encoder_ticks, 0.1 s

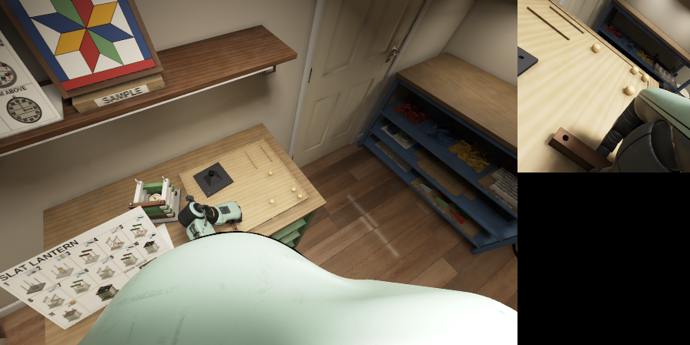R joints -15 -2 96 -37 -96 92, 475 -20 32, 1 0 -100, 18 -98 0, 5, tips 19 38 149, 21 72 151, 8 52 90, -13 49 79. Torso joints 818. Base. Camera 97 -23 936, 52 -18 -83, -33 -95 0
1874,2023,3143,1627,959,3090,5,19,38,149,21,72,151,8,52,90,-13,49,79,818,0,0,2048

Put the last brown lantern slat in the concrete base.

1874,2023,3143,1627,960,3090,0,21,53,144,24,57,145,8,51,86,-13,49,75,818,0,0,2048
